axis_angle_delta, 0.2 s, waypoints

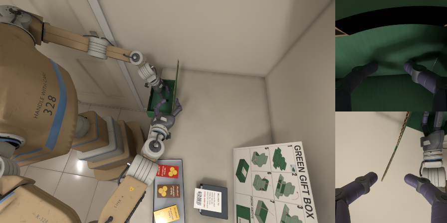R 514 -116 1102, 49 82 -31, -86 39 -32, 39, tips 0 -28 146, 0 27 146. L 544 52 859, 39 -20 -90, 45 89 0, 38, tips 0 27 146, 0 -27 147. Base. Camera 442 -410 1670, 8 40 -91, 96 -28 -4

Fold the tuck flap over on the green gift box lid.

right position: 1.2 0.2 -0.2; rotation: 0.11 -0.91 0.40 2.4; gripper: 3.9; thumb: 0.0 0.0 0.0; index: 0.0 -0.1 0.0
left position: -0.2 0.4 -1.0; rotation: 0.97 0.23 0.01 1.3; thumb: 0.0 0.1 0.1; index: 0.0 0.1 0.1
base: 0.0 0.0 0.0
